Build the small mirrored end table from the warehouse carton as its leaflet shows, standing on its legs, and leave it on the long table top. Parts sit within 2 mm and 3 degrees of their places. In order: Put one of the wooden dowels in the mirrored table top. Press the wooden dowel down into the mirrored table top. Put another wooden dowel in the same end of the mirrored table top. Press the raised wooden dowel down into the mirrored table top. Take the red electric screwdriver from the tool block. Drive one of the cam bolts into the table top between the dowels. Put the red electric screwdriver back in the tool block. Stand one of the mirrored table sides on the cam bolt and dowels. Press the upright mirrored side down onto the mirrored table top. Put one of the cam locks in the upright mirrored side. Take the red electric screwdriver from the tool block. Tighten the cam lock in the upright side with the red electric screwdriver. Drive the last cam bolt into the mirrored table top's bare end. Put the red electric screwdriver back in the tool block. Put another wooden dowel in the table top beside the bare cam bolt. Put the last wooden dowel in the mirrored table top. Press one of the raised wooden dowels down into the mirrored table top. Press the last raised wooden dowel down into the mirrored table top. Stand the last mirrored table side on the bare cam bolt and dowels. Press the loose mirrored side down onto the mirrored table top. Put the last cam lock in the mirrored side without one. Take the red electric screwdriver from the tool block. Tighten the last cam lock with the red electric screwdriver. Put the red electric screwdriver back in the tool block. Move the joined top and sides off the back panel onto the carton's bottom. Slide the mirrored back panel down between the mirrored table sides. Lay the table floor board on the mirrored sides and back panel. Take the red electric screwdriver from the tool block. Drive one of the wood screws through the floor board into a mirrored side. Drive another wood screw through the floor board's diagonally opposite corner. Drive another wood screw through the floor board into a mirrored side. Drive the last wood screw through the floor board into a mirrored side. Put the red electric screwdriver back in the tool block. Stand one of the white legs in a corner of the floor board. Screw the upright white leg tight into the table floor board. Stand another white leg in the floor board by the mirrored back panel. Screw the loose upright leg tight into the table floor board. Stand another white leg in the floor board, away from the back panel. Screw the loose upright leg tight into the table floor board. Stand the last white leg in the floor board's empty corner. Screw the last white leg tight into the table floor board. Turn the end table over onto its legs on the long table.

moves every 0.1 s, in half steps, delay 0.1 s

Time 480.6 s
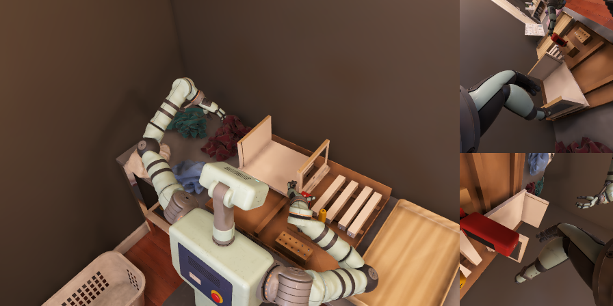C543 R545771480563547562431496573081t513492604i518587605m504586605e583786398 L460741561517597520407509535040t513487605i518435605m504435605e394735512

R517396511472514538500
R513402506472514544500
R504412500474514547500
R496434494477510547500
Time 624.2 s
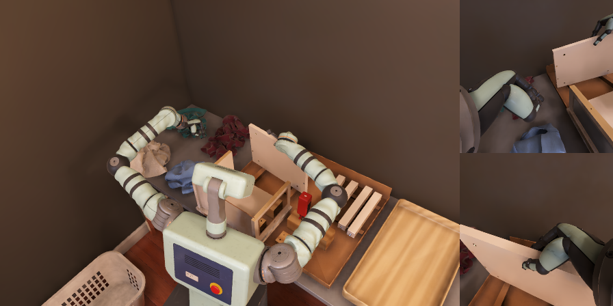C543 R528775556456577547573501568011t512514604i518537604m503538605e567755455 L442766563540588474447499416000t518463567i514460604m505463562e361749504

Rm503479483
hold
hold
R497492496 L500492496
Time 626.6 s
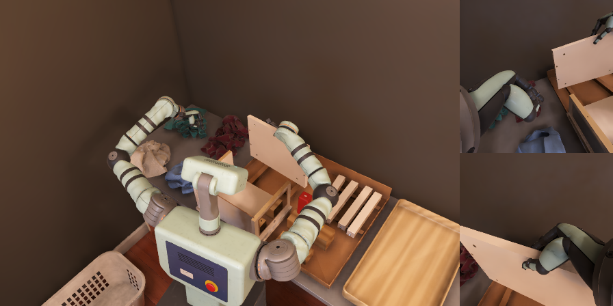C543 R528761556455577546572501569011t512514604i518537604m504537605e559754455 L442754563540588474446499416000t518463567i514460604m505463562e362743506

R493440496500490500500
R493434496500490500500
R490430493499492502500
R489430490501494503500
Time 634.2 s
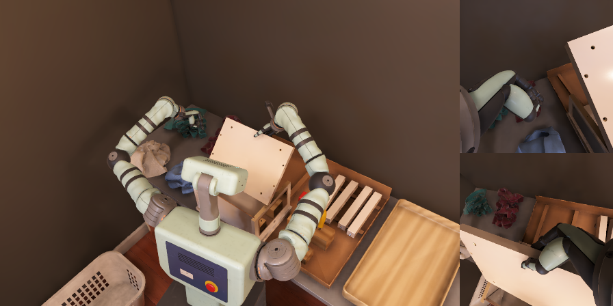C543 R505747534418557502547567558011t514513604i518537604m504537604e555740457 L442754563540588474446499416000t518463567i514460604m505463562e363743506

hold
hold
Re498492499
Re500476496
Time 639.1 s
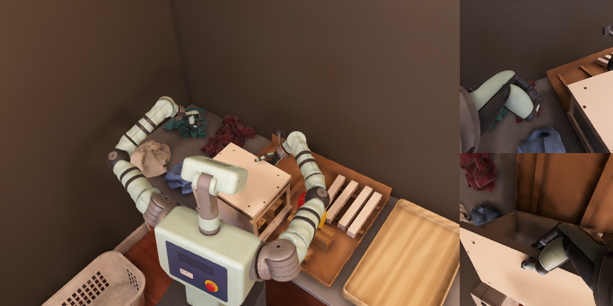C543 R502784530402514483512598514011t514514604i518537604m504537604e553762458 L442754563540588474446499416000t518463567i514460604m505463562e362743506

R504500497
R503500499500500500500e479508510
R504500497500500500500e479512512
R502500496
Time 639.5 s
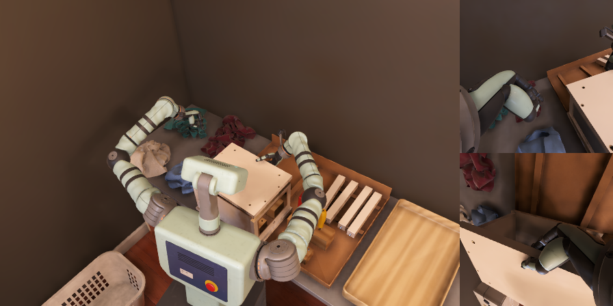C543 R503785531402512483510599512011t514514604i518537604m504537604e550763460 L442754563540588474446499416000t518463567i514460604m505463562e362742506

R502500496498500499500
R502502496
R502502496500500500500e482506509
R502502496500500500500
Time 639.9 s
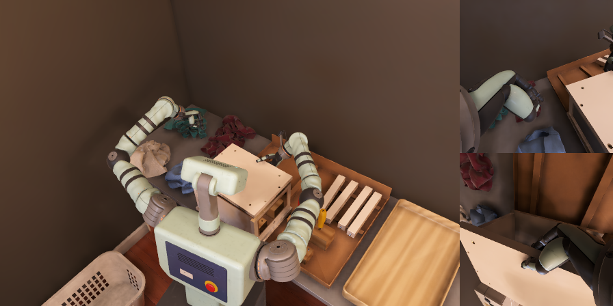C543 R503786531402511483509599511011t514514604i518537604m504537604e549765460 L441754563540588474446499416000t518463567i514460604m505463562e362743506

R502502496498500499500
R502500496
R500498496500500500500
hold
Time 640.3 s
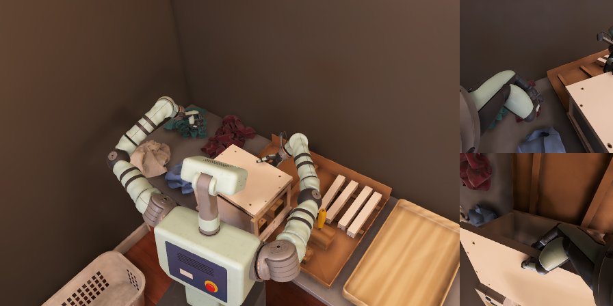C543 R504788532402510483508599509011t514514604i518537604m504537604e547766461 L441754563540588474446499416000t518463567i514460604m505463562e363743506

hold
hold
hold
hold
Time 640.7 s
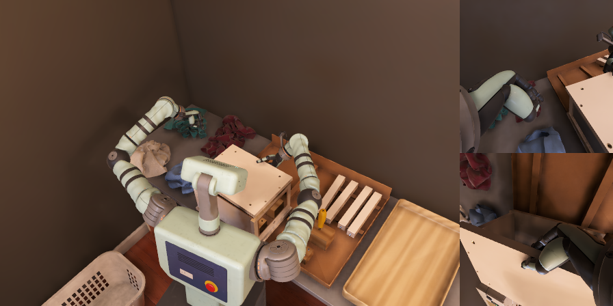C543 R504788532402509483508599509011t514514604i518537604m504537604e547766461 L442754563540588474446499416000t518463567i514460604m505463562e363743506

hold
Re500482504
Re504470504
Re504472504
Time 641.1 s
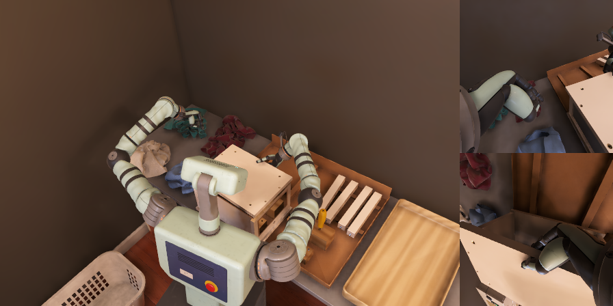C543 R503788532402509483508599509011t514514604i518537604m504537604e547765461 L442754563540588474446499416000t518463567i514460604m505463562e363743506

Re502470505
R503496495
R503496495e495488506
Re493492505
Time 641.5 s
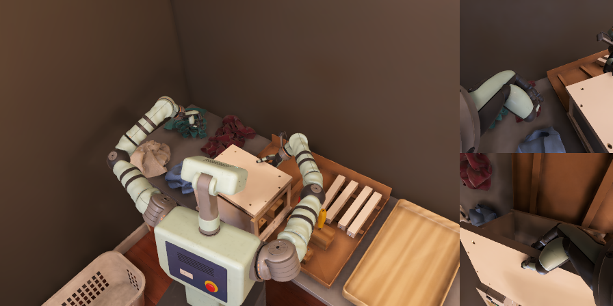C543 R504788532402509483508599509011t514514604i518537604m504537604e549760461 L441754563540588474446499416000t518463567i514460604m505463562e363743506

hold
hold
L499498493
L495508478496500503500
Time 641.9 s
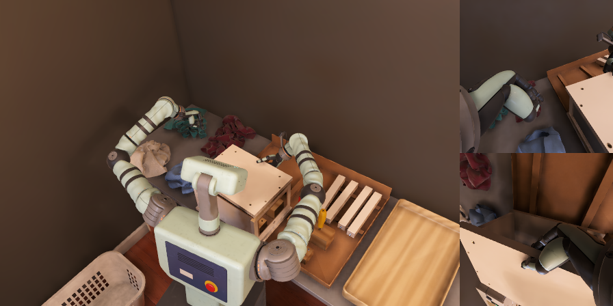C543 R504788532402509483508599509011t514514604i518537604m504537604e549759461 L441754563540588474446499416000t518463567i514460604m505463562e363743506

L488520461490500506500
L481530444485500508500
L478536431481500511500
L476540428479500510500
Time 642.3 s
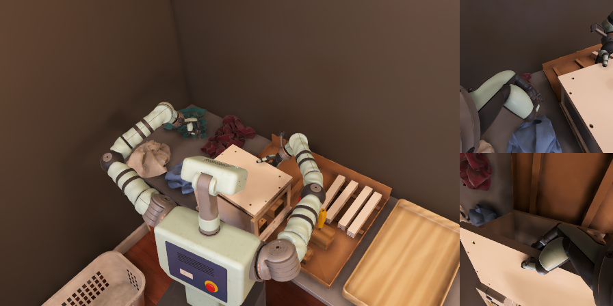C543 R504788532402509483508599509011t514514604i518537604m504537604e550759461 L438761552535587465447488416000t518463567i514460604m505463562e356738499

L476540428479500510500
L477540429481500511500
L482540433482500509500
L492538445488500507500
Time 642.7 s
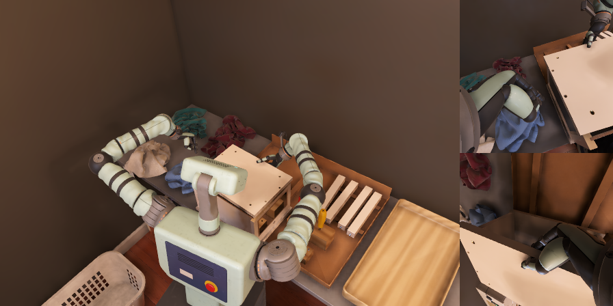C543 R504788532402509483508599509011t514514604i518537604m504537604e549759461 L433770538529584455449474418000t518463567i514460604m505463562e353732491

Ri493466468 L500536455
L503534462
L506534465
L509528473
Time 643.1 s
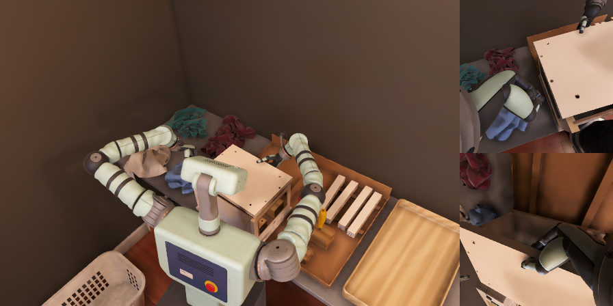C543 R504788531402509483508599509011t514514604i518537604m504537604e549759461 L434778529527583452450470419000t518463567i514460604m505463562e351726486

L507520481
L506512487
L507508490
hold
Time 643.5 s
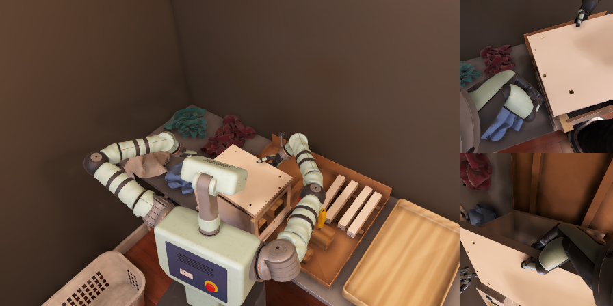C543 R504788532402509483508599509011t514514604i518537604m504537604e549759461 L435783526527583452450470419000t518463567i514460604m505463562e351726486

L500498496
hold
hold
hold
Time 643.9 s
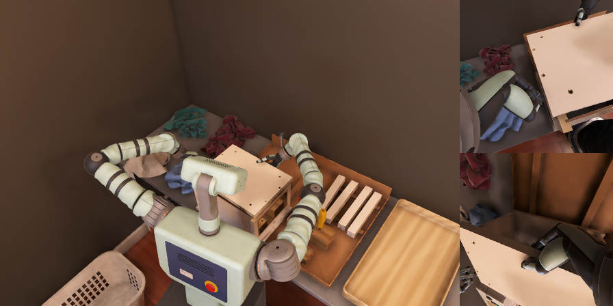C543 R504788532402509483508599509011t514514604i518537604m504537604e549759461 L436784526527583452450470419000t518463567i514460604m505463562e351727486

L503496495
L504496493
R499496493501498498500 L501496489
R496496489 L500496487
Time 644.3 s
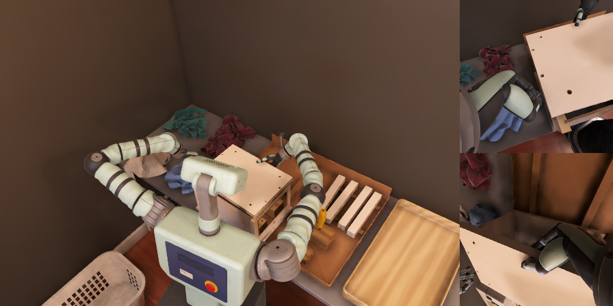C543 R504788531402509483508599509011t514514604i518537604m504537604e549759461 L436784525527583452449470419000t518463567i514460604m505463562e351727486

R495496487501498498500 L498498486
R495496487501498498500e497512501 L496496485
R495496488501498498500e495516502 L498496486
R495496488501498498500 L497496487
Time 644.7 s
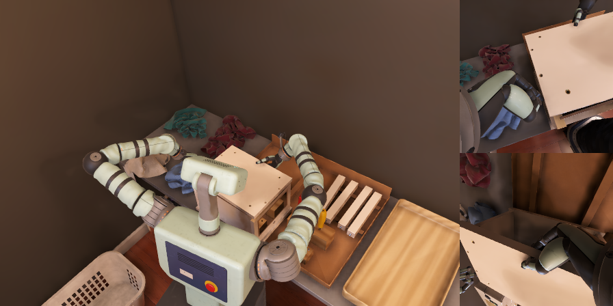C543 R503788530402509482508599509011t514514604i518537604m504537604e550760460 L436784523527583452450470419000t518463567i514460604m505463562e351724484

R495496488 L497496487
R495496488501498498500 L497496487
R495496488e496512500 L495496487
R496496489e496516500 L495496488i500499500
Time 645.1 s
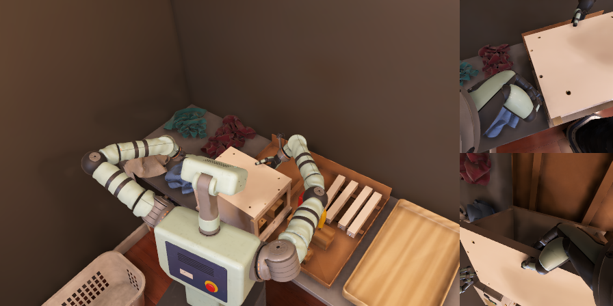C543 R502788528402509481508599509011t514514604i518537604m504537604e552763459 L435784521527583452450470419000t518463567i514460604m505463562e351722482

R495496488e498512499 L494496490
R495496488e500508500 L494496490i500501500
R497496492
Li500501500
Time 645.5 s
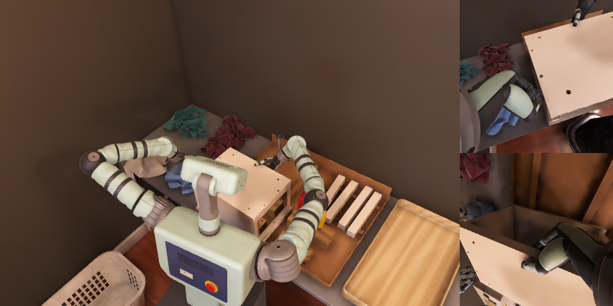C543 R501788527402509480508599509011t514513604i518537604m504537604e552765458 L434784520527583452450470419000t518463567i514460605m505463562e351720480

Li500499500
Li500499500
hold
hold
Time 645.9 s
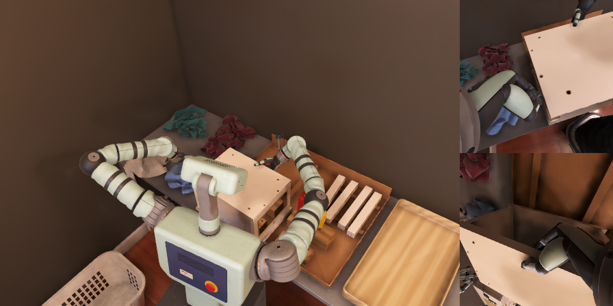C543 R501788527402509480507599509011t514514604i518537604m504537604e552765458 L434784520527583452450470419000t518463567i515461604m505463562e351720480

R498496495 L499498493i500499501
R498496495501498498500i493466468 L500498491
R498496495e488508505 L499496493
R496496494e488512505 L499496493
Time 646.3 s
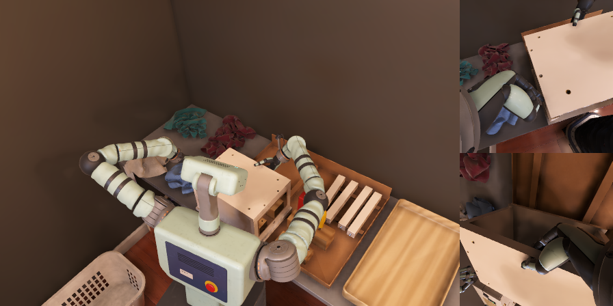C543 R501788527403509480507599509011t514514604i518537604m504537604e552765458 L434784519527583452450470419000t518463567i515461604m505463562e351720480

Re491506505
Li499500500
L500496496
hold
Li500499500
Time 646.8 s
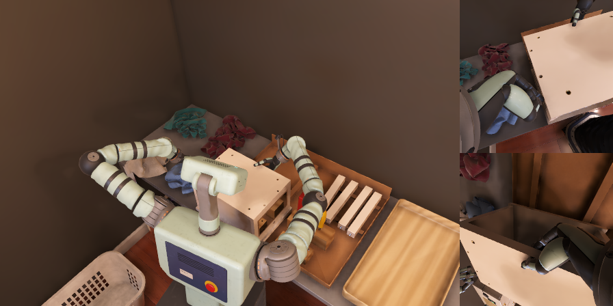C543 R500788527403509480507599509011t514514604i518537604m504537604e551767458 L434784519527583452450470419000t518463567i515461604m505463562e351719480

Li499498501
Li500499500
Li499498501
R500496496500500500500t503544482i494472478m502482485
Rt500516498i498489495m501493496 Li499498501
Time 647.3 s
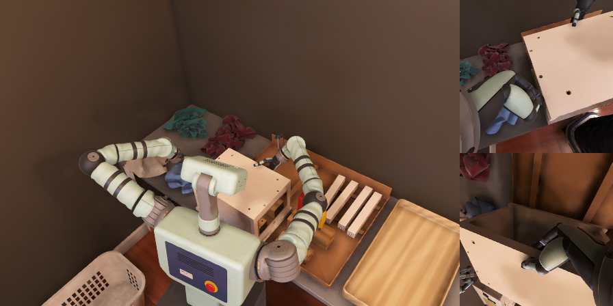C543 R500788527403509480507599509011t514514604i518537604m504537604e551767458 L434784519527583452450470419000t518463567i514460605m505463562e351719480

Rt500499500i500501500m500501500 Li500501500
Rt500499500i500501500
Rt500499499i500502499m500502499
Rt500499499i500502499m500502499 Li500501500
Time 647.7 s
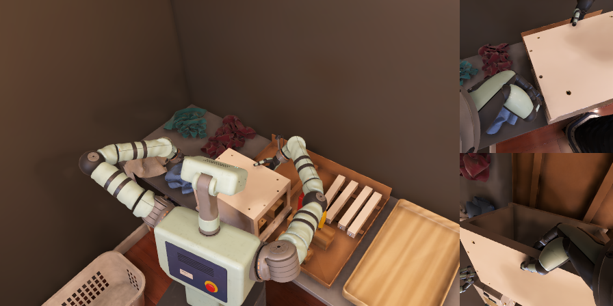C543 R500788527402509480507599509015t514511604i518539604m503539605e551767458 L434784519527583452450470419000t518463567i514459605m505463562e351719480

Ri501510500m500509500 Li500501500
R502498496t499498500i501520500m500520500
Rt499495501i500522501m500521501
Rt499491501i499521501m500521501
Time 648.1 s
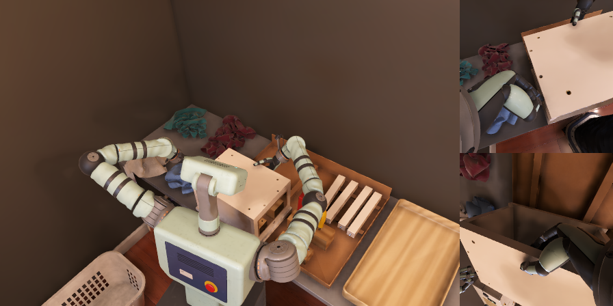C543 R500788527403509480507599509026t514510604i519549604m503548604e551767458 L434784519527583452450470419000t518463567i514460605m505463562e351719480

Rt499488500i499518501m500520500
Rt499489500i499515501m500517500
Rt500494500i500510500
Rt500499500
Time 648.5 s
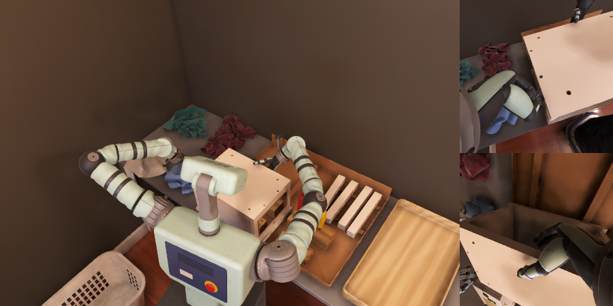C543 R500788527403509480507599509063t513498604i518574605m503573605e551767458 L434784519527583452450470419000t518463567i514460605m505463562e351719480

Rt500503500
Rt500504500
hold
hold
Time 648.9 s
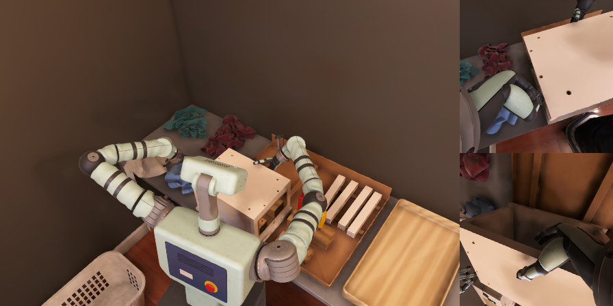C543 R500788527403509480507599509067t513499604i518578605m503578605e551767458 L434784519527583452450470419000t518463567i514460605m505463562e351719480

hold
hold
hold
hold
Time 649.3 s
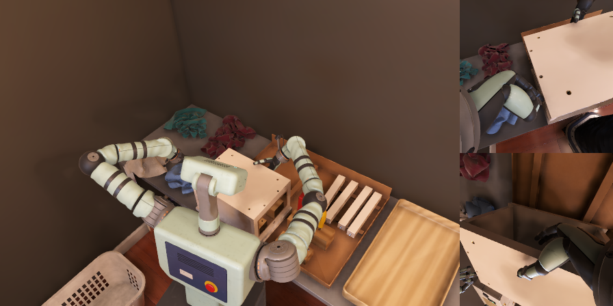C543 R500788527403509480507599509066t513500604i518578605m503578605e551767458 L434784519527583452450470419000t518463567i514460605m505463562e351719480

R502498496
hold
hold
hold
